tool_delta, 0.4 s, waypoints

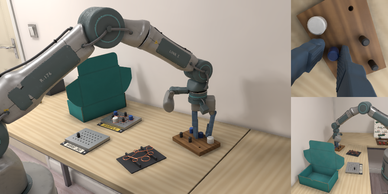R 145 543 982, -3 100 0, -99 -3 15, 26. Base. Camera 1372, -3 36 93, 100 9 0

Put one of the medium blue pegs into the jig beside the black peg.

R499501499500500500474 B500500500
